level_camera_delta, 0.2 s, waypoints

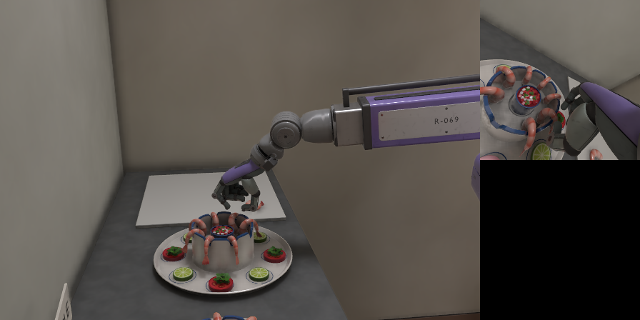R -14 442 961, 0 100 0, -95 0 30, 11, tips 18 27 104, 18 69 106, 6 36 87, -8 32 78, -18 32 70. Base. Camera 532, 0 31 95, 100 1 0

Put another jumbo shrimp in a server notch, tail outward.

R504500512500509500499t500500500i499500499m500500500r500500500l500500500 B500500500
